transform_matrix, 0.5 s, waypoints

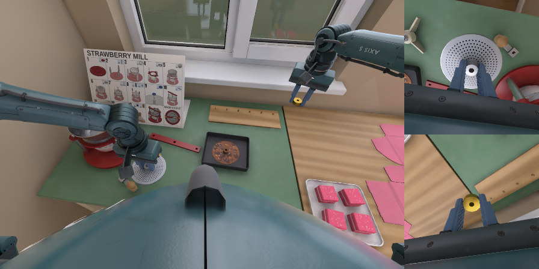R 579 -330 202, -1 -1 -100, 48 88 -1, 27. L 356 174 128, 0 0 -100, 19 98 0, 20. Base. Head 1 53. Camera 104 1 621, 61 1 -79, 1 -100 0
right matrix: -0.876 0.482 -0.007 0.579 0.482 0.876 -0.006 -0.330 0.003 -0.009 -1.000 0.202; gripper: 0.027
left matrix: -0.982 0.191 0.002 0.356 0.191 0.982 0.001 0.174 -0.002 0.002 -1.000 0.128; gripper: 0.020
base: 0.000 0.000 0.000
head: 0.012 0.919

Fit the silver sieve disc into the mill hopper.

right matrix: -0.876 0.482 -0.007 0.579 0.482 0.876 -0.007 -0.330 0.002 -0.009 -1.000 0.203; gripper: 0.021
left matrix: -0.989 0.149 -0.002 0.399 0.149 0.989 0.004 0.280 0.003 0.004 -1.000 0.210; gripper: 0.014
head: 0.012 0.917
